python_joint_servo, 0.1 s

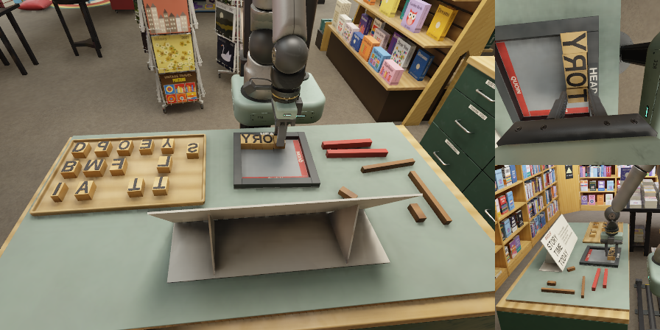R joints 16 6 17 144 -3 31 -84, 331 1 48, 0 0 -100, -100 6 0, 39. Torso joints 517. Camera 896 -152 498, -71 8 -70, 10 100 2
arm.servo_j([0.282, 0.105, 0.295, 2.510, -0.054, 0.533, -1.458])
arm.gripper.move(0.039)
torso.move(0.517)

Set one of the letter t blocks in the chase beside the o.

arm.servo_j([0.286, 0.106, 0.291, 2.518, -0.054, 0.524, -1.457])
arm.gripper.move(0.054)
